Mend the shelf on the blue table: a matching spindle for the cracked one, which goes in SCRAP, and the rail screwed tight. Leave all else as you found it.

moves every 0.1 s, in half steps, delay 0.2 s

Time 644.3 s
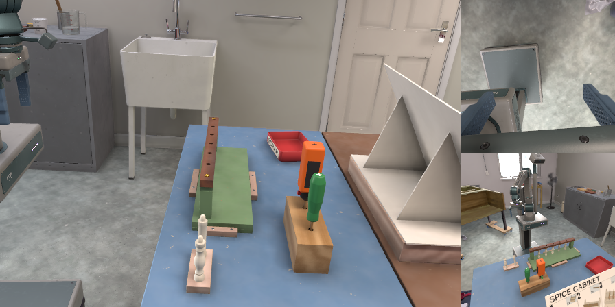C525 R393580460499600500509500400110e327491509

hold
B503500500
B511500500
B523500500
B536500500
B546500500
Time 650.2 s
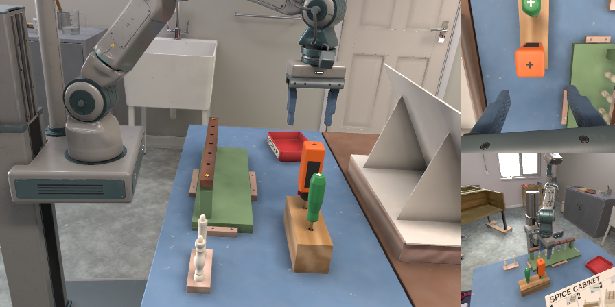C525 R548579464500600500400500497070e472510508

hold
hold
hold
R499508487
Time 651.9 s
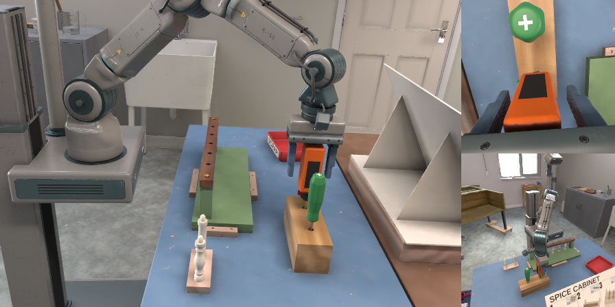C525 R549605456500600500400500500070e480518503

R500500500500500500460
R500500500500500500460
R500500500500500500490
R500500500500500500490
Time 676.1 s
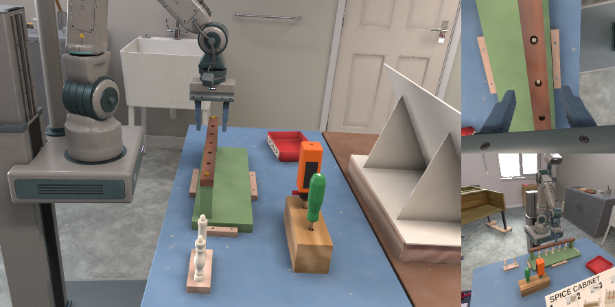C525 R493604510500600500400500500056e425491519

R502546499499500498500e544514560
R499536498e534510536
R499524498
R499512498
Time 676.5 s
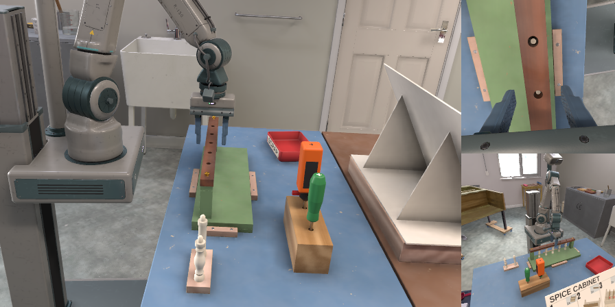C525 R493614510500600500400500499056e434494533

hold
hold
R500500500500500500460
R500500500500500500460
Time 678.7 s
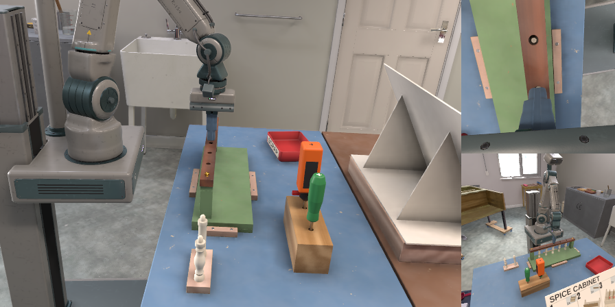C525 R493609510500600500400500499000e430492528

R499476498500500500528
R499480498
hold
R500496500
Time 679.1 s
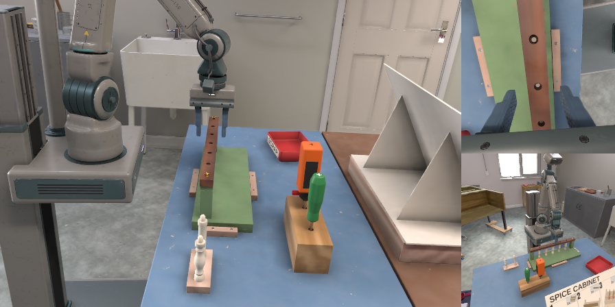C525 R493605510500600500400500499056e425491520

hold
hold
R499514498
R499528498
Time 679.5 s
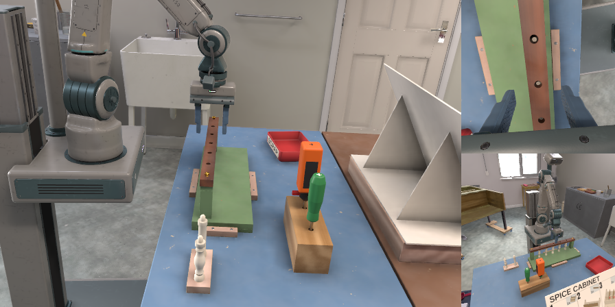C525 R493604510500600500400500499056e425491519

R500540500
R500544500
R499540498
R500528500
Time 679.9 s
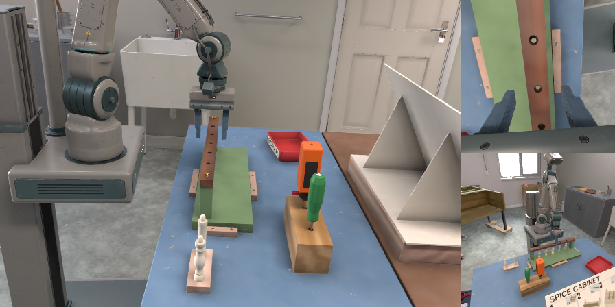C525 R493610510500600500400500499056e432493531

R500514500
hold
hold
R500500500500502500460
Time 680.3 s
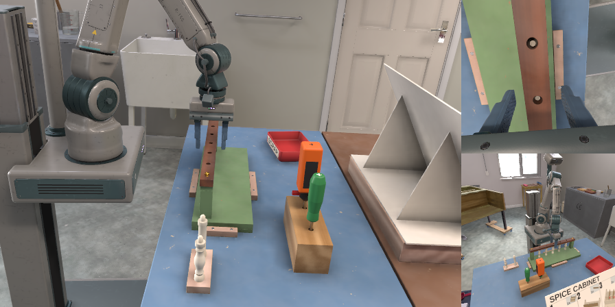C525 R493615510500600500400500499056e436494534

R499500498500502500460
R500500500500500500460
R500500500500500500490
R500500500500500500490
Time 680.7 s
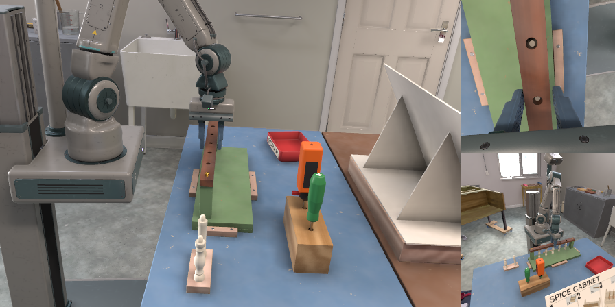C525 R493615510500600500400500500029e436494534

R500500500500500500490
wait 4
R500492500
R500484500
R500478500
R500474500
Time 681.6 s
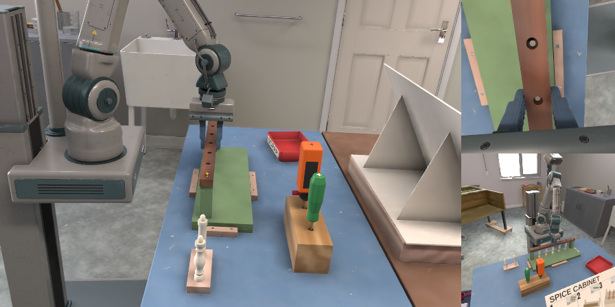C525 R493614510500600500400500500029e434494533

R500472500
R499476498
R500486504
hold
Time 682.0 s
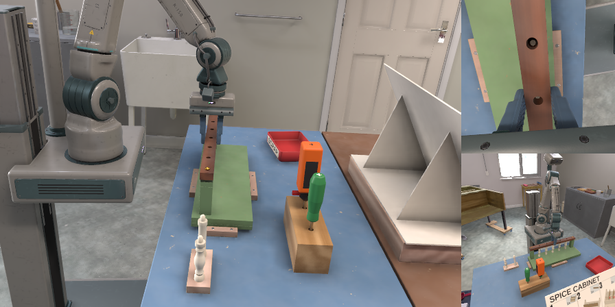C525 R493610509500600497400500500029e431493530

hold
hold
hold
hold
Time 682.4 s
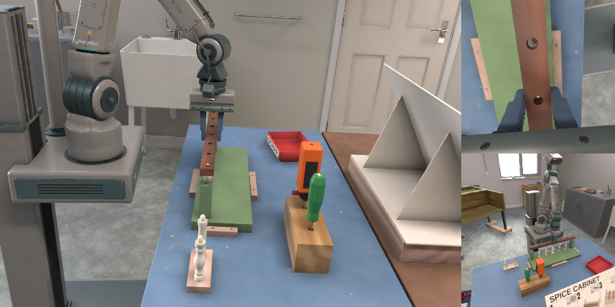C525 R493609509500600500400500500029e430492528

hold
hold
R515498500
R535496501
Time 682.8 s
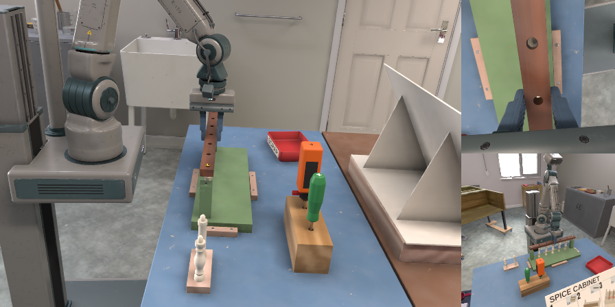C525 R493609510500600500400500500029e430492528

R564496502
R583500503
R587524502
R576554502
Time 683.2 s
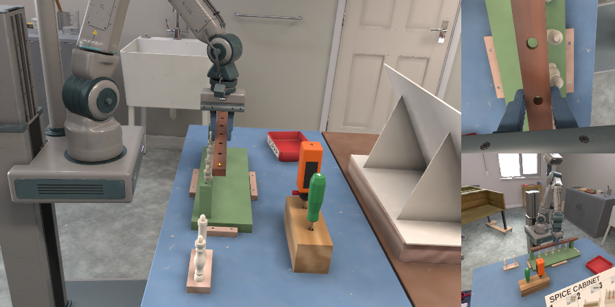C525 R504609510500600500400500500029e441496538

R548580500e591550534
R520592501e575546521
R502586499e558536509
R497570499e546530501
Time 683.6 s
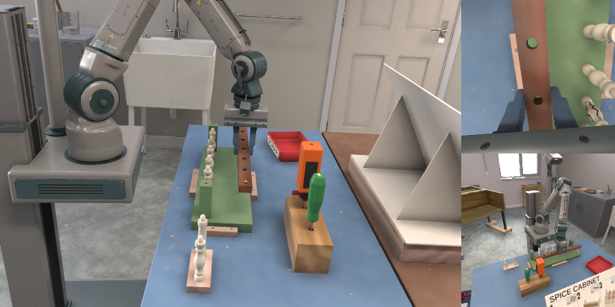C525 R515623510499600500400499500029e460506545

R497546499e532520500
R498530501e522514500
R498520501e514510498
R499516498500498500514e510508498
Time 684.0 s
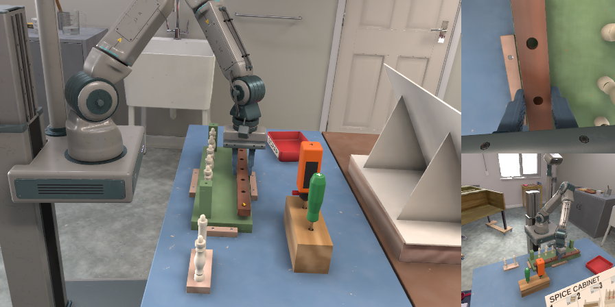C525 R515634510500600500400500500029e467511546

R500510500
R500504500500500500500
R500500500
hold
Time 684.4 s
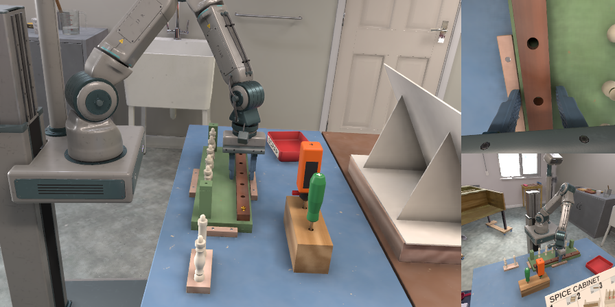C525 R515637510500600500400500499043e469512546

hold
R500484500
R500466500
R500440500
R500418500
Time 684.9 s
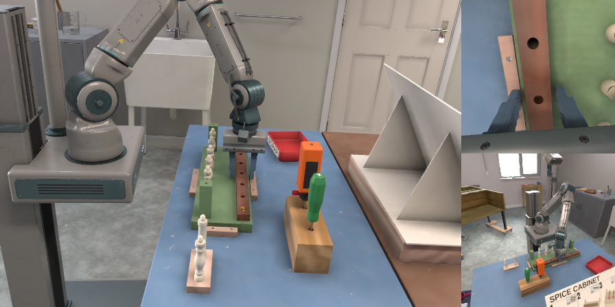C525 R515634510500600500400500499043e466511546

R498402501
R493396505
R475406519
R453422534
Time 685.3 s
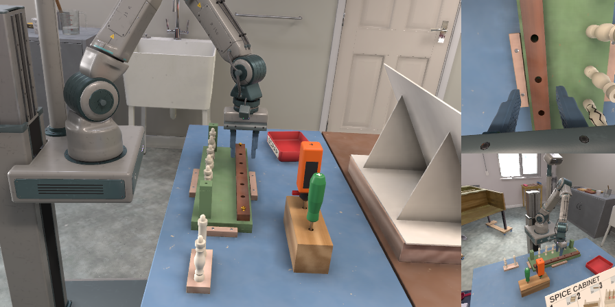C525 R515615510500600500400500499043e453503544

R431450547
R424476552e402464449
R430492550e421474439
R444496542
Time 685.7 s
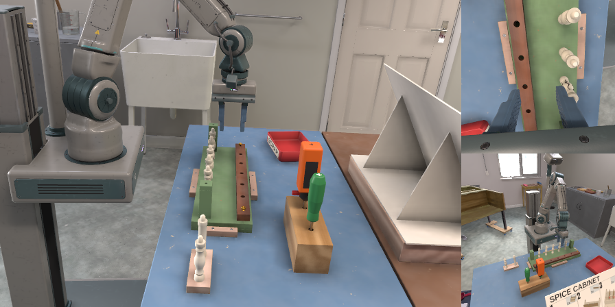C525 R503604519500600500400500499043e433494536

R460498529
R473500518
R487500510
hold
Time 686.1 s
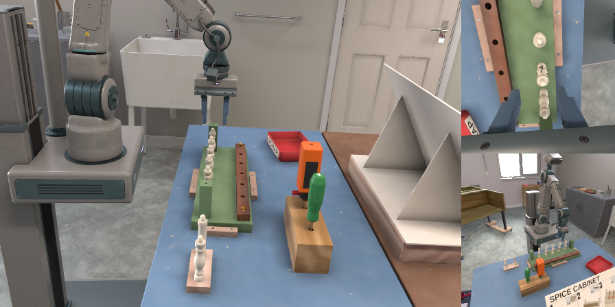C525 R494603525500600500400500499043e424491519

hold
hold
R499512498
R500526500
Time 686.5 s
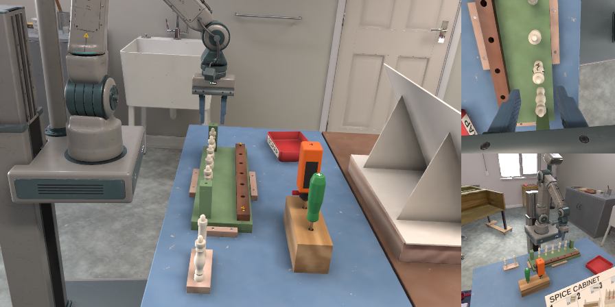C525 R493603526500600500400500499043e424491517

R501542502
R499550498
R500552496
R499548498
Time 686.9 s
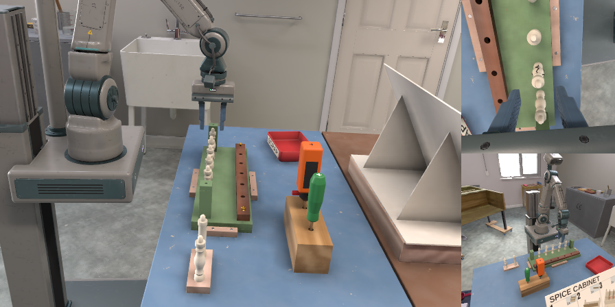C525 R493611526500600500400500499043e428493535

R500538500
R499526498
R500512500
R500504500
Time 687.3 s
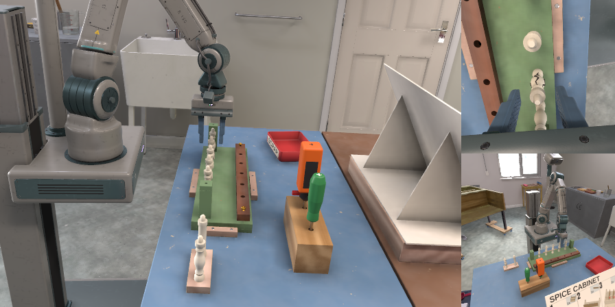C525 R493619526500600500400500499043e435496541

hold
R500500500500500500460
R500500500500500500460
R500500500500500500460
R500500500500500500482
